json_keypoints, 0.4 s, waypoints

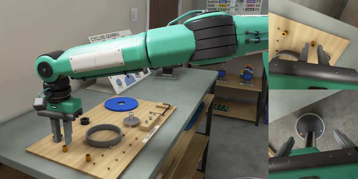R 347 -137 377, 0 1 -100, 0 -100 -1, 110. L 493 798 52, 0 0 -100, 94 35 0, 23. Base. Camera -23 1126 403, 59 -74 -33, -78 -62 0
{"right": {"points": [346.9, -138.4, 497.5, 346.7, -72.2, 378.1, 346.7, -202.2, 376.8]}, "left": {"points": [493.6, 797.3, 171.7, 513.5, 805.5, 51.6, 473.0, 790.3, 51.7]}, "base": [0.0, 0.0, 0.000]}

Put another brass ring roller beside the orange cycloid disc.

{"right": {"points": [346.9, -138.6, 497.5, 346.7, -72.4, 378.1, 346.6, -202.4, 376.8]}, "left": {"points": [493.6, 794.9, 172.0, 513.4, 803.1, 52.0, 472.9, 787.9, 52.0]}}
